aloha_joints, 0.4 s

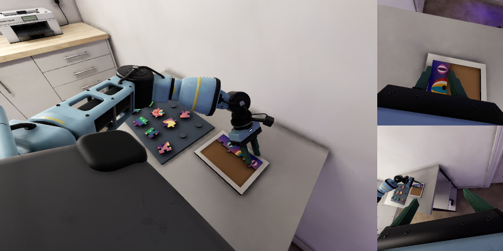R joints 43 65 42 131 106 -100 -147, 360 -377 356, 62 46 -63, 31 -89 -34, 110. L joints 106 37 -96 82 -65 57 -63, 555 112 30, -7 -57 -82, -99 11 0, 41. Torso joints 412. Base. Head 44 45. Camera 169 57 501, 51 49 -71, 70 -72 0
[1.849, 0.643, -1.672, 1.435, -1.133, 0.998, -1.093, 0.38, 0.743, 1.141, 0.742, 2.280, 1.849, -1.744, -2.574, 1.00, 0.412, 0.000, 0.000, 0.000, 0.769, 0.784]

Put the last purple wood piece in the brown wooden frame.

[1.852, 0.618, -1.673, 1.440, -1.145, 0.988, -1.060, 0.16, 0.743, 1.142, 0.741, 2.281, 1.849, -1.743, -2.572, 1.00, 0.412, 0.000, 0.000, 0.000, 0.768, 0.784]
